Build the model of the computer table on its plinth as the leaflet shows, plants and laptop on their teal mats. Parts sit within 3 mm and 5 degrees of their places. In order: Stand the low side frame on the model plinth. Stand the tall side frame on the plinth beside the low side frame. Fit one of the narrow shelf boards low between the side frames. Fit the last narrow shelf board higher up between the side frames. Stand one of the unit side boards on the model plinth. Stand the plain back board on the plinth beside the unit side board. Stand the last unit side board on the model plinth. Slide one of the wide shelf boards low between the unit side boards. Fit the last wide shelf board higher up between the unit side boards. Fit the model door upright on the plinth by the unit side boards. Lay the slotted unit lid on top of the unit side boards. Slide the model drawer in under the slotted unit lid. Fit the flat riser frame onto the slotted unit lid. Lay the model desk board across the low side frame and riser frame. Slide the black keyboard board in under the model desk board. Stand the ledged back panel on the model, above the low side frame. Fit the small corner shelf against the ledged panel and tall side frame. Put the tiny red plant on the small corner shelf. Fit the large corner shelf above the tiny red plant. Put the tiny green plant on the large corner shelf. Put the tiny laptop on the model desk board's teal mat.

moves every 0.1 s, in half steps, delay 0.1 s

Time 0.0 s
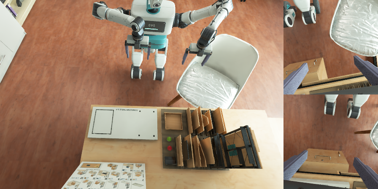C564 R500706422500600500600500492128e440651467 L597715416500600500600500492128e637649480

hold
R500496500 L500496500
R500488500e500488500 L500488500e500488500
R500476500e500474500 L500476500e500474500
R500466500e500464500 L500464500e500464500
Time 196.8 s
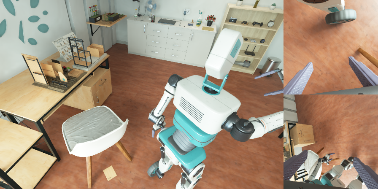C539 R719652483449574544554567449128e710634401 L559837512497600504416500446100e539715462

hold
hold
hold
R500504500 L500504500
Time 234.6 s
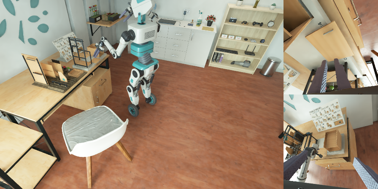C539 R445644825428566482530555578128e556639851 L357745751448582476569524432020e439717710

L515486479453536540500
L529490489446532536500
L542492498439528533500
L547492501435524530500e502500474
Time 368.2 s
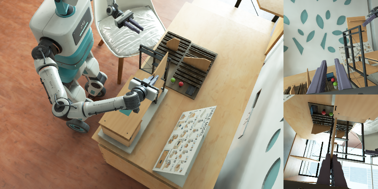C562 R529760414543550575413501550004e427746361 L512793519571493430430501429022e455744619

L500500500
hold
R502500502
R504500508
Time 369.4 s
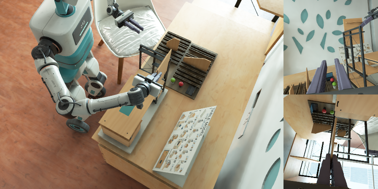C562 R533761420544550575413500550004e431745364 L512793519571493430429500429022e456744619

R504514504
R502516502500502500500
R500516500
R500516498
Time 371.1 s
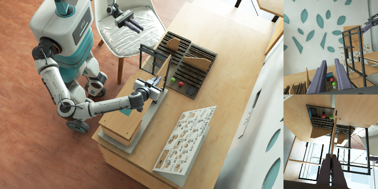C562 R534775421544550575414500551004e430752363 L512793519571493430429500429022e455744619

R500520500
R500510498
Re502496500
R500500500
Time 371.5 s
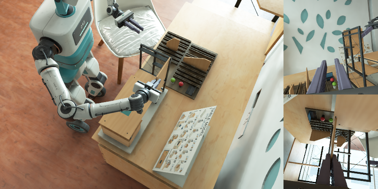C562 R534780421544551574414500551004e430754364 L512793519571493430429500429022e455744619

hold
hold
hold
R500500500502500500500
R500502500
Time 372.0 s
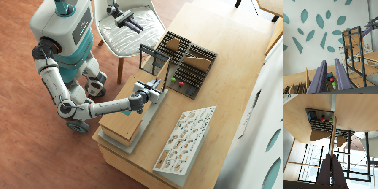C562 R534780421544551574414500551004e430753363 L512793519571493430429500429022e456744619

R500506500502500500500
R500508500
R500508500
R500508500
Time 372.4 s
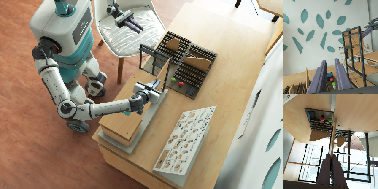C562 R534781421544550575414500551004e430754364 L512793519571493430429500429022e456744619

R500506500
R500504500
hold
R500500500
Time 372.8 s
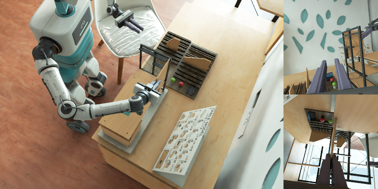C562 R534782421544550575414500551004e430755364 L512793519571493430429500429022e456744619

hold
R500500500
R500500500500500500510
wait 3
R498500498
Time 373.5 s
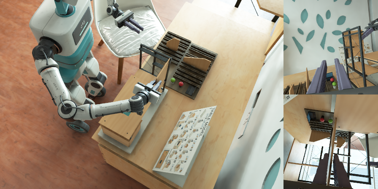C562 R534782421544550575414500551014e430755364 L512793519571493430429500429022e456744619

R494494490
R487484477
R478472461
R470464451500498500540e475482485
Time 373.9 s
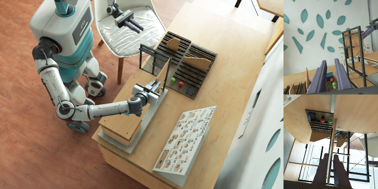C562 R532780417544550575414500551014e428754363 L512793519571493430429500429022e456744619

R468462455494494494540e475476485
R469460471487486485540
R474460495475476475540
R481464515465470465540
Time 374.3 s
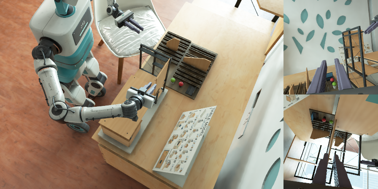C562 R525771409542552574411511544026e423750360 L512793519571493430429500429022e455744619

R485464529462464458540
R486464535458462454540
R486464537458460454540e502478502
R486464537458460454532e504474502
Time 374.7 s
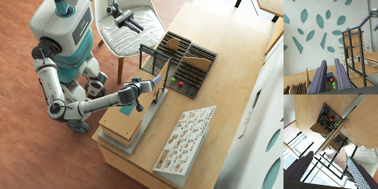C562 R522764414541559569412545514096e423746360 L512793519571493430429500429022e455744619

R488464538458462454500
R488462538458462454500
R488460536458460454500
R490464536458460454500
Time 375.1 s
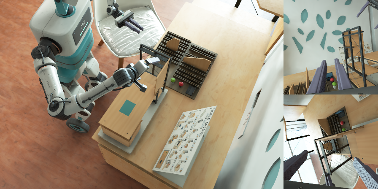C562 R519755424544566560440572465128e424741360 L512793519571493430429500429022e455744619

R490462536458462454500
R490462536458462456500e504476504
R490462536462462456500e504478504
R491466532466466461500e504484504
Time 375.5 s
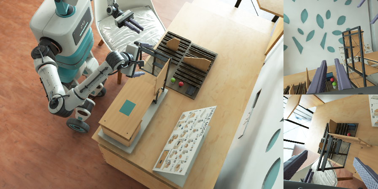C562 R517746432551568552482568429128e426737361 L512793519571493430429500429022e455744619

R493474524473474471500
R495482518481484481500
R498492508490492490500
R500498502
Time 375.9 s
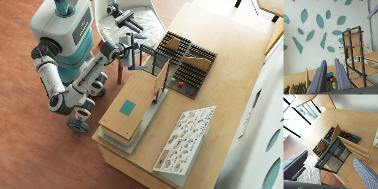C562 R515741437556567549508554416128e427734362 L512793519571493430429500429022e455744619

hold
hold
L508506498508504492497
L518514497519508483500
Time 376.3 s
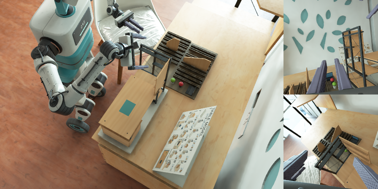C562 R515741437557566549509554416128e427734362 L512793519570493429429501429022e455744619

L530526497533514473500
L540534496543520466500
L546542496550524460500
L550546498552524456500
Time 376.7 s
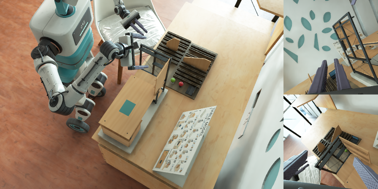C562 R515741437557566549509554416128e427734362 L520799517560499420425535444019e456745619

L552546498554524454500
L550546498554526456500
L550546500554524456500
L548548502556522454500
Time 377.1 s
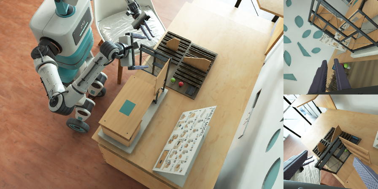C562 R515741437557566549509554416128e427734362 L531809517545516412438576481019e458751618

L540548506556520452500
L530544509554516450500
L517544513554512448500
L511540514552510448500
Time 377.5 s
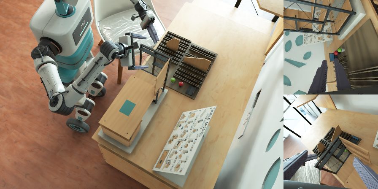C562 R515741437557566549509554416128e427734362 L539818518542534416466592519019e462755616

L507534514546508456500
L505530512540506462500
L508526510536506463500
L506524510529506469500
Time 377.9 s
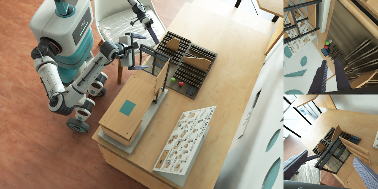C562 R515741437557566549509554416128e427734362 L541827522552546429504583556019e461756616

L506520510523504473500
L507518512521502475500
L507518512521502475500
L513524517524502465500e452572494
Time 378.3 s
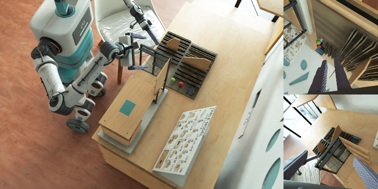C562 R515741437557566549509554416128e427734362 L543831524560547436522568570019e457763616

L521534531526500451500e417616480
L524542547526496443500
L526542553522496443500
L524542553520496443500
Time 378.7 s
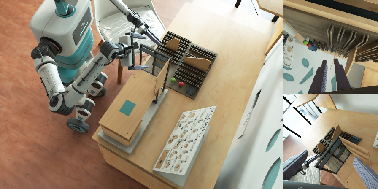C562 R515741437557566549509554416128e427734362 L547838531574536443540545580019e442785611

L524544553523496441500
L520544549520494445500
L515534535516496457500
L509522520511498470500
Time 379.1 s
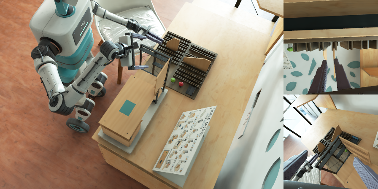C562 R515741437557566549509554416128e427734362 L552849544586507449550508586019e426812586

L506510508505498484500
hold
L500498500
hold
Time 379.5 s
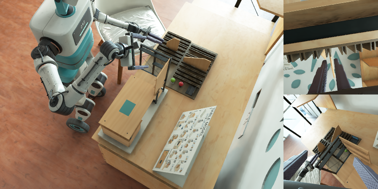C562 R515741437557566549509554416128e427734362 L553851545587500450550499587019e428816577

hold
hold
L510500492
L523500485
L535498479500498500500
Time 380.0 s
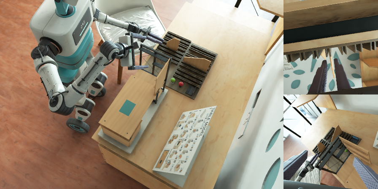C562 R515741437557566549509554416128e427734362 L553851545587500450550500587019e429816577

L541500476
L539500478
L531500483
L518500489
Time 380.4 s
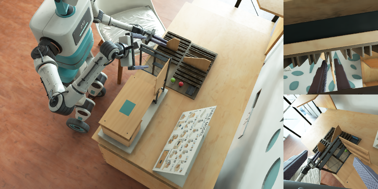C562 R515741437557566549509554416128e427734362 L562850540587500451549500587019e436818573

L510500494
hold
hold
L500498500500500500481
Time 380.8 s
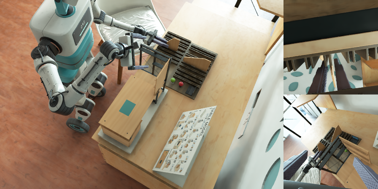C562 R515741437557566549509554416128e427734362 L565851538587500451549500587019e439818572

hold
L500500500
hold
hold
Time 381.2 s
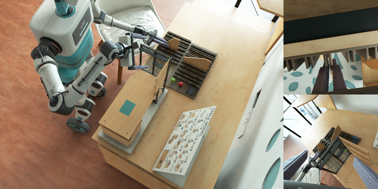C562 R515741437557566549509554416128e427734362 L565850539587500451549500587004e439818572

hold
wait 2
L500486500
L500468500
L498446498
